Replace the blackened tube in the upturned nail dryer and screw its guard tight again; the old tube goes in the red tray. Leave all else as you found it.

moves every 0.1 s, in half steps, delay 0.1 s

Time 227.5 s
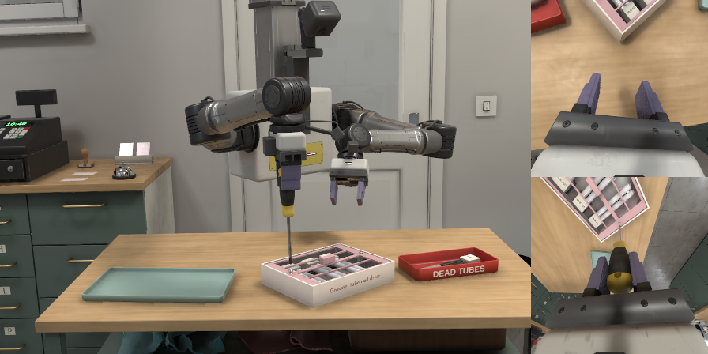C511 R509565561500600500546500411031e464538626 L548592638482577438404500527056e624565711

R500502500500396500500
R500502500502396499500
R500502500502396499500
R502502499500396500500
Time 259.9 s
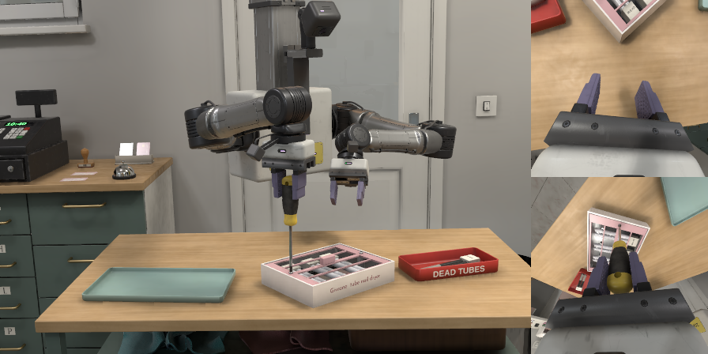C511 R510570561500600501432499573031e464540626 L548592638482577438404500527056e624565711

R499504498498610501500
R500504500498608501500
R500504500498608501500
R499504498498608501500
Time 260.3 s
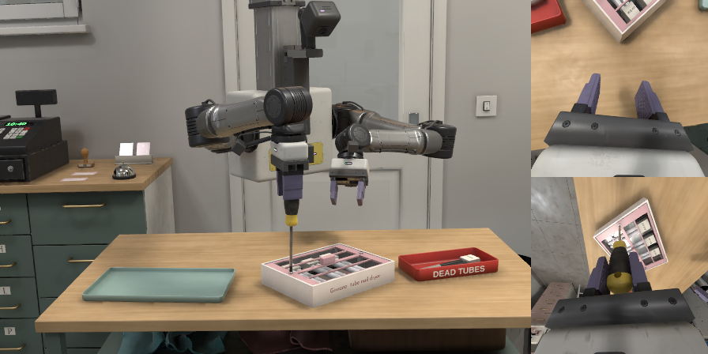C511 R510570561499600501495499600031e464540626 L548592638482577438404500527056e624565711

R499504498498608501500
R499504498498602501500
R498504499498566499500
hold
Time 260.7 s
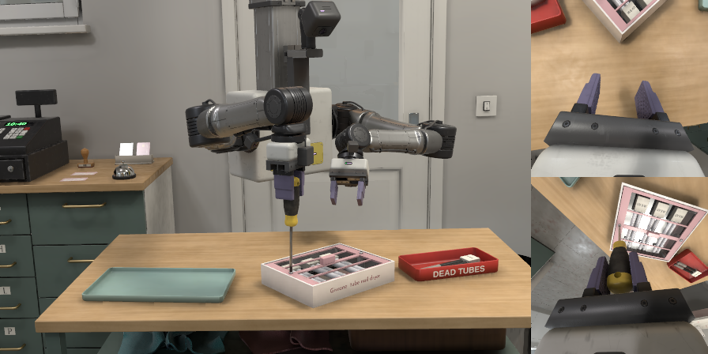C511 R510570561500600500558500581031e464540626 L548592638482577438404500527056e624565711

hold
R502504499500502500500
hold
hold
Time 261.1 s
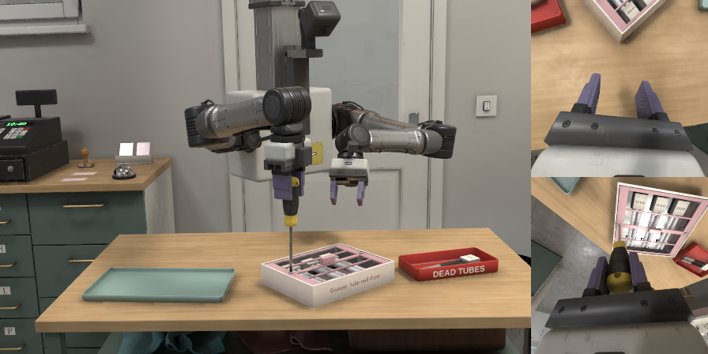C511 R510570561500600501560500580031e464540626 L548592638482577438404500527056e624565711

R500496500
R500490500500492500500
R500490500500456500500
R500496500500416500500
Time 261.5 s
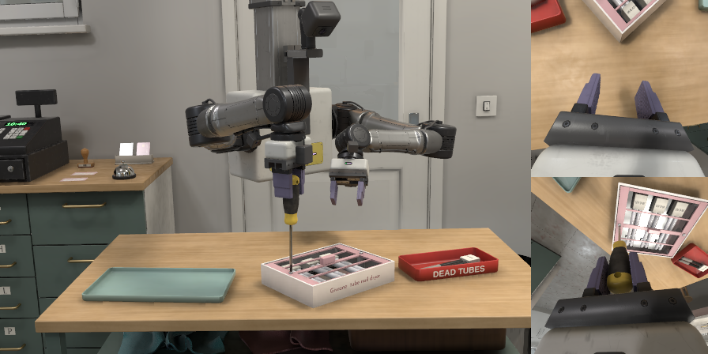C511 R510568561500600500540500592031e464539626 L548592638482577438404500527056e624565711

R500500500500398500500
R500500500500394500500
R500500500500394500500
R500500500500394500500
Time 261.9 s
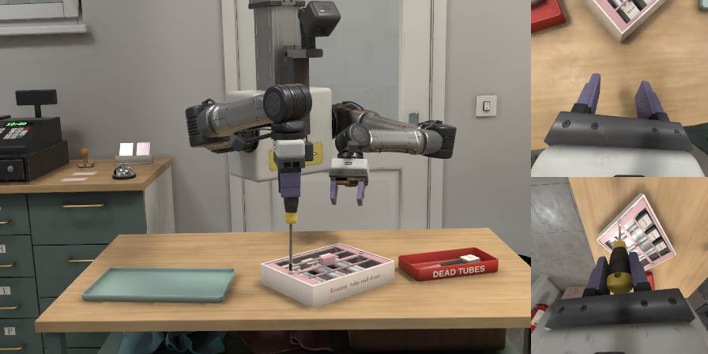C511 R510569561499600500462500593031e464540626 L548592638482577438404500527056e624565711

R500500500500394500500
R501498502500392500500
R501498502500392500500
R500500500500394500500
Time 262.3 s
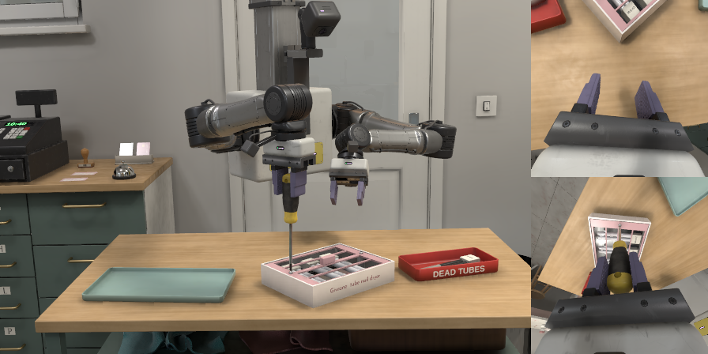C511 R510568561499600500407499537031e464540626 L548592638482577438404500527056e624565711

R500500500502394499500
R500500500502392499500
R500498500499392498500
R500498500499394498500e496494501
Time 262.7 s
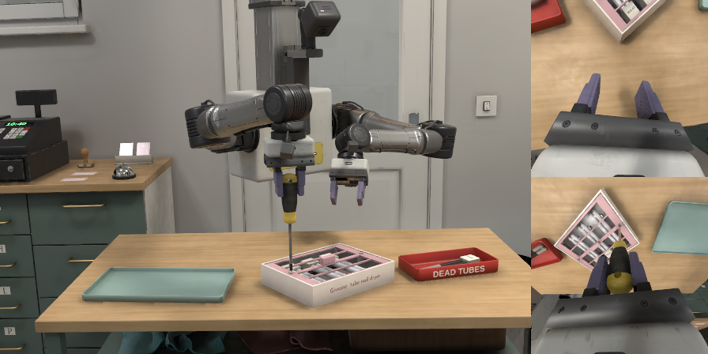C511 R510568561500600500405500467031e464540626 L548592638482577438404500527056e624565711

R498500501500394500500
R500500500500392500500
R499500498500394500500
R500500500500394500500
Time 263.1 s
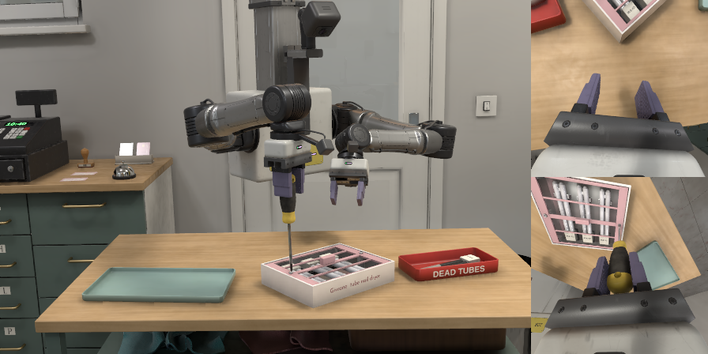C511 R510568561500600500457500409031e463540626 L548592638482577438404500527056e624565711

R500500500500392500500
R498500501500392500500
R500498500500394500500
R499498498500394500500
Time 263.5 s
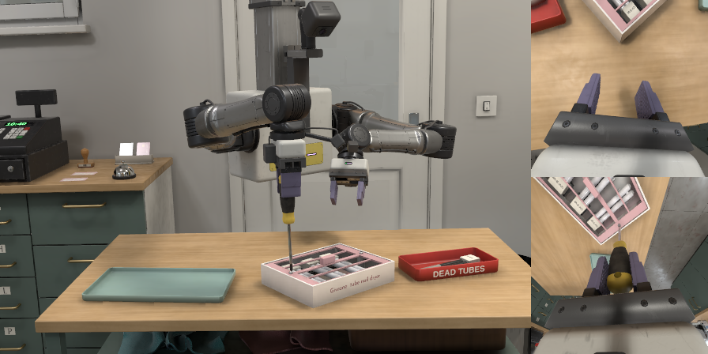C511 R509568561500600500545500411031e463540626 L548592638482577438404500527056e624565711

R499500498500394500500
R500502500500400500500
R500506500500438500500
R500512500500484500500
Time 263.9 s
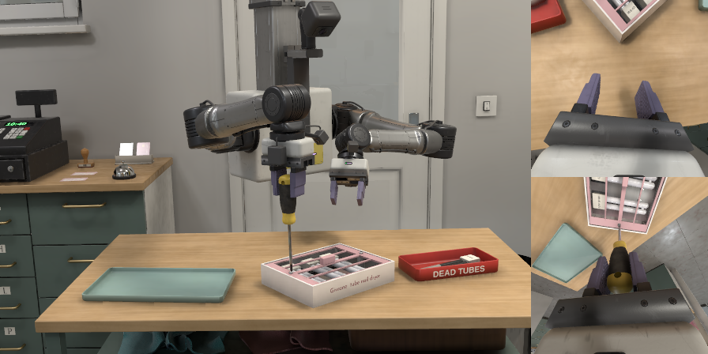C511 R509569561500600500586500449031e463540626 L548592638482577438404500527056e624565711

R500510500500538500500
R502506499500582500500
R502504499500600500500
R502504499498604501500
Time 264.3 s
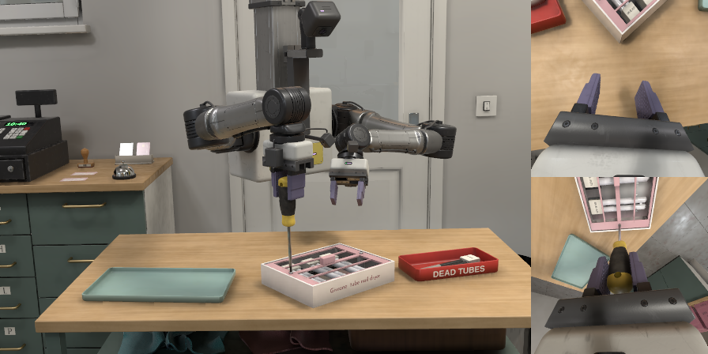C511 R509570561499600501553501415031e463541626 L548592638482577438404500527056e624565711

R500504500498604501500
R500504500498604499500
R500504500498604499500e492496500
R502504499498604501500
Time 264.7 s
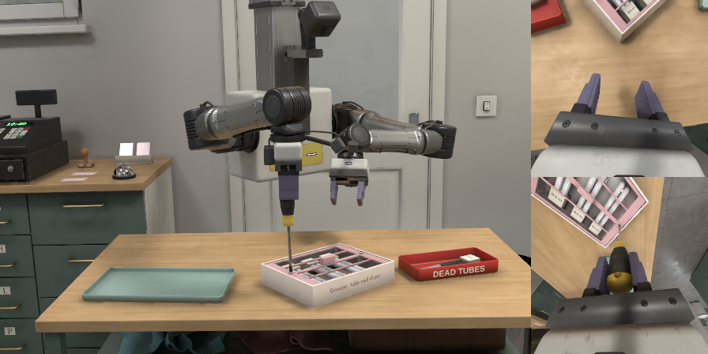C511 R509570561500600501478500402031e463540626 L548592638482577438404500527056e624565711

R502504499498604501500
R502504499498604501500
R500504500498604499500
R502504499498604499500
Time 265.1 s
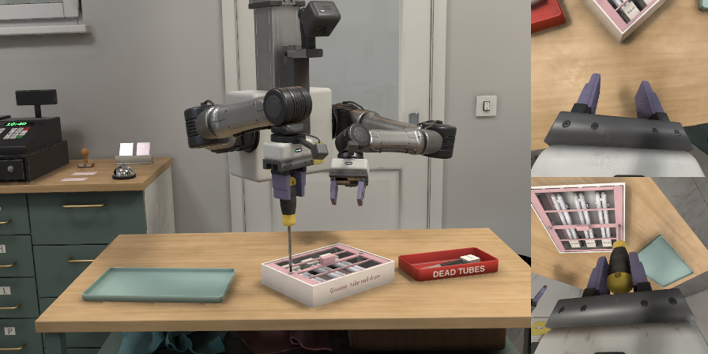C511 R510570561499600501417500445031e463540626 L548592638482577438404500527056e624565711

R502504499498604501500
R501504498498604501500
R501504498498606501500
R499504498498600499500
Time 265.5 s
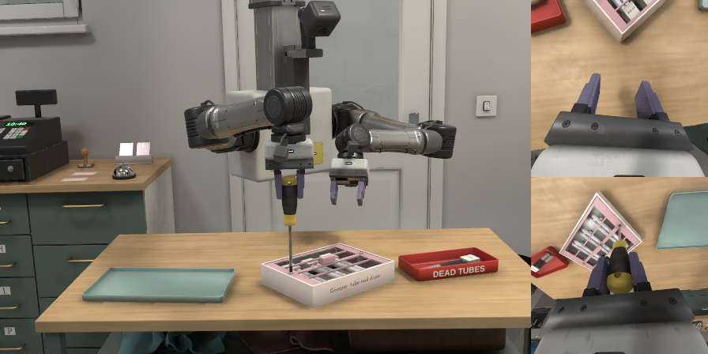C511 R510570561499600501402499518031e464540626 L548592638482577438404500527056e624565711

R499504498498564499500
R499504498499526498500
hold
R502504499498506501500
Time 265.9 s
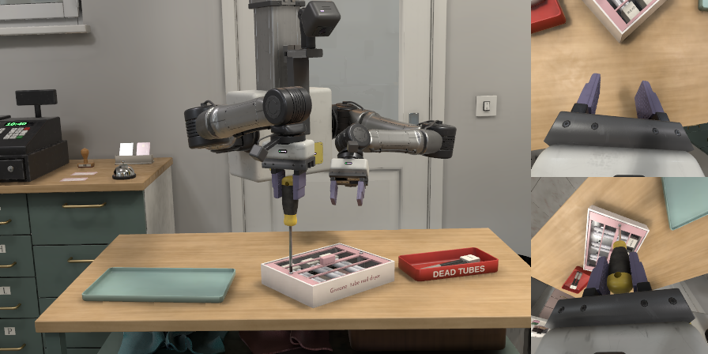C511 R510570561500600501410499543031e464540626 L548592638482577438404500527056e624565711

hold
hold
R499504498499494498506
R499500498499488498500
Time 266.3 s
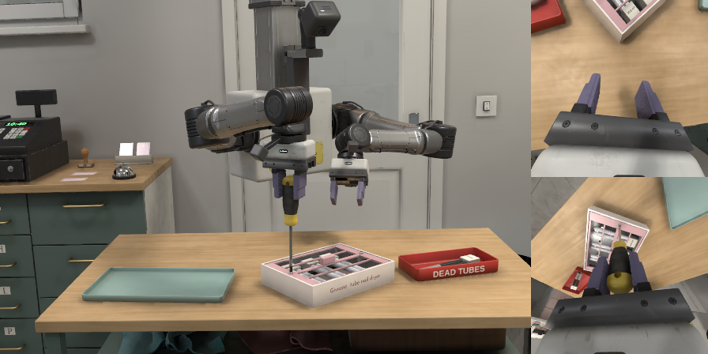C511 R510570561500600501409499540031e464540626 L548592638482577438404500527056e624565711

R500486500498490499500
R500470500498490501500
R499474498500458500500
R500488500500422500500
